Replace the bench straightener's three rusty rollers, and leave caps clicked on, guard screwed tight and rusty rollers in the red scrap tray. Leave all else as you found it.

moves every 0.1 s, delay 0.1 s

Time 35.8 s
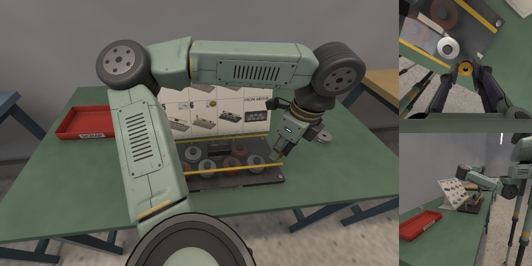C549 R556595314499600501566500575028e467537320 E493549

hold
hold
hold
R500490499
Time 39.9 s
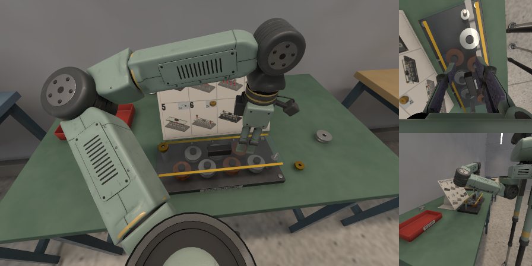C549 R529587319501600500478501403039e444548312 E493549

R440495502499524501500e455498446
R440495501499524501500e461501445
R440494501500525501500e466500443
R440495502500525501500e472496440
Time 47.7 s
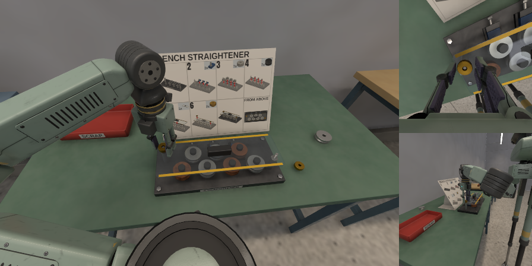C549 R473596320500600500592500460039e411552256 E493549

R500500500500559500500e500500500
R500500500500559500500e500503502
R500500500500560500500e500500500
R500500500500559500500e500502501
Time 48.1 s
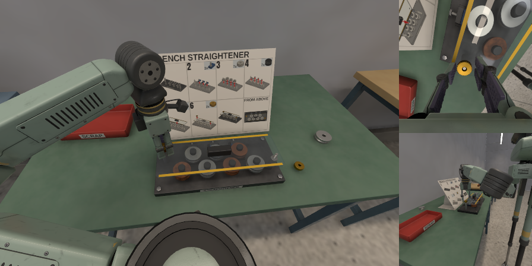C549 R473596320500600500532500405039e411552257 E493549

R500500500500559500500e500499499
R500500500500558500500e501496498
R500500500500559500500e501498500
R500500500500559500500e500500500
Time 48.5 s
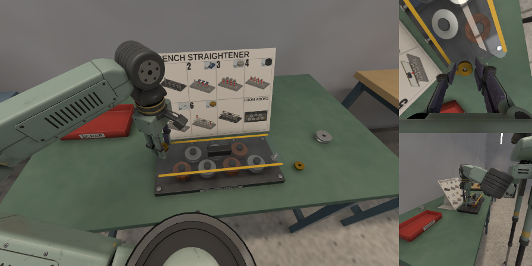C549 R473596320500600500443500418039e411552256 E493549

R500500500500559500500e500500500
R500500500500559501500e500502503
R500500500500559500500e500500501
R500500500500560500500e499507504
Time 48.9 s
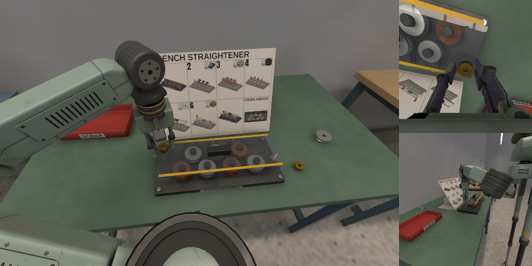C549 R473596321500600500403500477039e411552257 E493549

R500500500500554500479
R501500500500535500500
R500500500500510500500
R500500500500479500500
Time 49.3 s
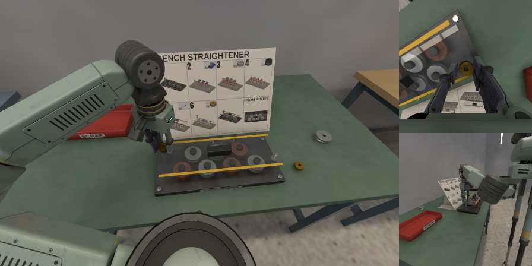C549 R473596320500600500408500538029e411557259 E493549

R501500499500455500500e505473487
R501500499500442500500
R501500499499440500500
R501500499499440500500
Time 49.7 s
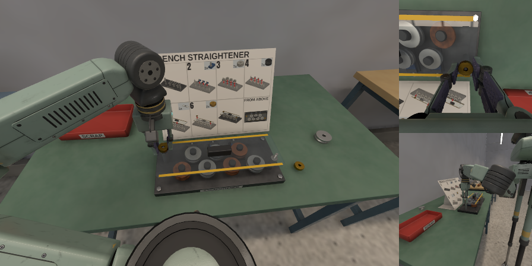C549 R473596321500600501402500478028e412549255 E493549

R501500499499441500500e506483494
R501500499500439500500e501498499
R500500499500439500500e500500500
R500500499500439500500e500499499
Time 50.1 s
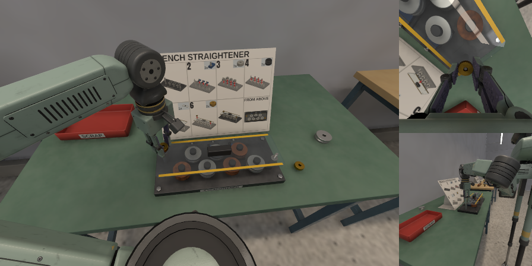C549 R473596321500600500450500413028e414542252 E493549

R500500498500439500500e499502500
R500500498500439500500e500500499
R501500498500441500500e500499498
R501500498500440500500e499503500
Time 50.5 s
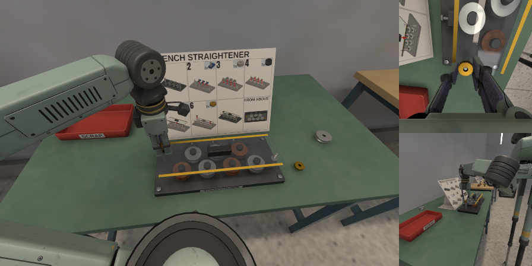C549 R473596321500600500532500405028e414542253 E493549

R501500498500441500500e499500498
R501500498500441500500e500497497
R501500498500439500500e499501499
R501500498500439500500e500499498
